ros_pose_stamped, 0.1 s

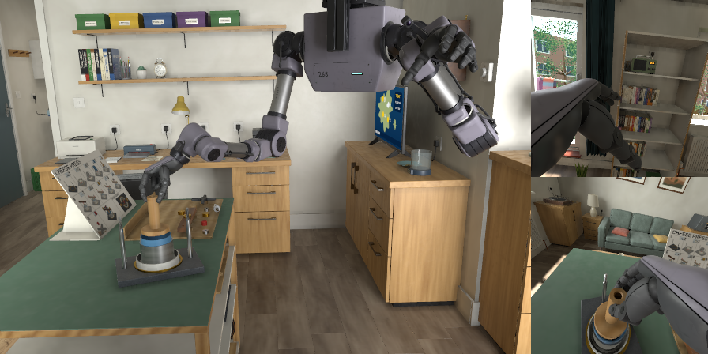R 597 -346 231, 39 15 -91, 39 -92 1, 23, tips 15 29 124, 22 67 126, 5 67 125, -12 43 56, -28 40 51. L 566 430 598, 79 -15 -59, -46 -78 -42, 96, tips 15 12 123, 26 -105 124, 5 -106 125, -16 -106 122, -40 -102 103. Base. Camera 1411 705 607, -77 -59 -24, -61 80 -2
right_pose: {position: {x: 0.5972, y: -0.3463, z: 0.2308}, orientation: {x: -0.958, y: -0.194, z: -0.210, w: 0.038}}
right_gripper: {position: 0.0233}
right_thumb: {thumb_x: 0.0150, thumb_y: 0.0290, thumb_z: 0.1242}
right_index: {index_x: 0.0223, index_y: 0.0672, index_z: 0.1257}
right_middle: {middle_x: 0.0050, middle_y: 0.0673, middle_z: 0.1249}
right_ring: {ring_x: -0.0118, ring_y: 0.0429, ring_z: 0.0557}
right_little: {little_x: -0.0278, little_y: 0.0404, little_z: 0.0508}
left_pose: {position: {x: 0.5658, y: 0.4296, z: 0.5979}, orientation: {x: -0.832, y: 0.320, z: -0.446, w: 0.081}}
left_gripper: {position: 0.0960}
left_thumb: {thumb_x: 0.0150, thumb_y: 0.0120, thumb_z: 0.1231}
left_index: {index_x: 0.0259, index_y: -0.1054, index_z: 0.1244}
left_middle: {middle_x: 0.0050, middle_y: -0.1062, middle_z: 0.1253}
left_ring: {ring_x: -0.0161, ring_y: -0.1064, ring_z: 0.1217}
left_little: {little_x: -0.0397, little_y: -0.1020, little_z: 0.1032}
base: {forward: 0.0000, left: 0.0000, turn_left: 0.000}

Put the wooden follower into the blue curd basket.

right_pose: {position: {x: 0.5971, y: -0.3463, z: 0.2274}, orientation: {x: -0.957, y: -0.193, z: -0.211, w: 0.036}}
right_gripper: {position: 0.0086}
right_thumb: {thumb_x: 0.0194, thumb_y: 0.0632, thumb_z: 0.1093}
right_index: {index_x: 0.0208, index_y: 0.0486, index_z: 0.1196}
right_middle: {middle_x: 0.0050, middle_y: 0.0504, middle_z: 0.1179}
right_ring: {ring_x: -0.0117, ring_y: 0.0429, ring_z: 0.0556}
right_little: {little_x: -0.0276, little_y: 0.0405, little_z: 0.0508}
left_pose: {position: {x: 0.5659, y: 0.4296, z: 0.5981}, orientation: {x: -0.832, y: 0.320, z: -0.446, w: 0.081}}
